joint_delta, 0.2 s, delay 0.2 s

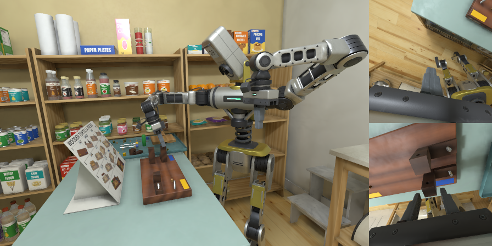R joints 92 77 -96 114 -74 86 76, 342 -299 133, -17 24 -95, -65 -76 -8, 44. L joints 142 45 -125 112 -57 83 25, 380 201 288, 0 0 -100, -48 -88 0, 0. Torso joints 458. Base. Camera 1051 383 439, -78 -59 -20, -59 80 -4

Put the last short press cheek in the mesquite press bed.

R444652511427747373245500 B500500500
